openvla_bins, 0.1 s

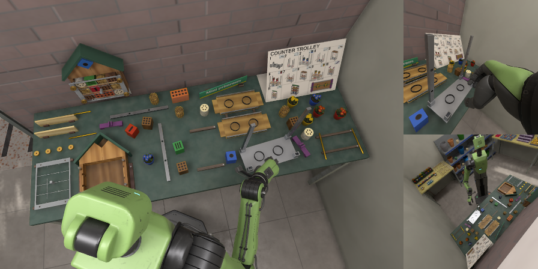R 252 128 1136, -1 2 100, 84 -54 2, 35, tips 11 23 124, 21 73 126, 4 73 125, -10 36 60. Base. Camera 1381, -1 -38 -92

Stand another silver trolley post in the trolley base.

128 128 128 128 128 128 93 128 128 128 128 128 128 128 128 128 128 128 128 122 128 137
